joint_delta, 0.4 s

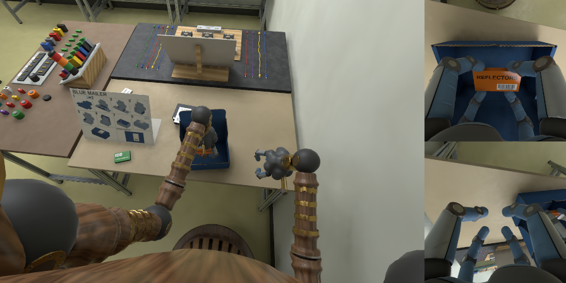R joints -16 -15 13 125 19 -90 -51, 498 -167 175, 31 28 -91, 47 78 40, 48, tips 0 -33 178, 33 0 179, 0 34 179, -34 0 179. L joints -30 6 18 99 -2 -104 -21, 566 127 107, 0 0 -100, -85 53 0, 73, tips 0 47 177, 45 2 177, -2 -46 178, -47 -3 178. Torso joints 572. Base. Camera 102 9 1020, 49 8 -87, 16 -99 0

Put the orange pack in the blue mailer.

R500499500501501500500499t500500500i500500500m501501500r500501500 L508505497403500590497485t500492497i490488497m511511496r512512496 B500500500
